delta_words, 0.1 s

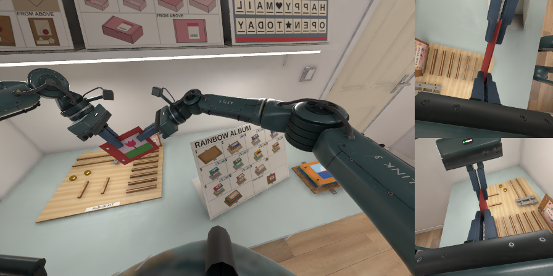R -215 281 356, -85 48 -21, -22 3 97, 4. L -289 298 340, 38 92 5, 21 -3 -98, 4. Base. Head 4 39. Camera 557, 0 63 78, 100 0 0

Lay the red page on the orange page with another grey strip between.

R right 0 close 4 L right 0 tipaway 1 open 18 B500500500 E500499
